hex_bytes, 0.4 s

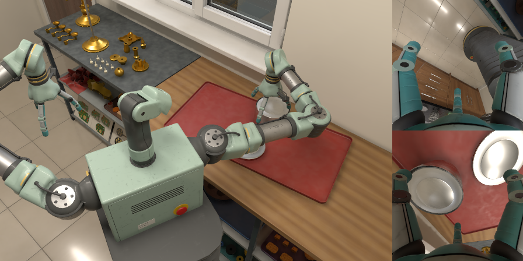R 299 983 1058, 0 100 0, -100 0 -1, 142, tips 0 -93 141, 80 47 140, -80 47 141. L -481 802 826, 0 100 0, 90 0 44, 142, tips 0 82 147, 71 -41 147, -71 -41 147. Base. Camera 1919, 0 73 68, 100 0 0

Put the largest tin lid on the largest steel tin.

8EB8BA85B800800800000800800800800800800800800800800800800800800800000800800800800800800800800800800800800
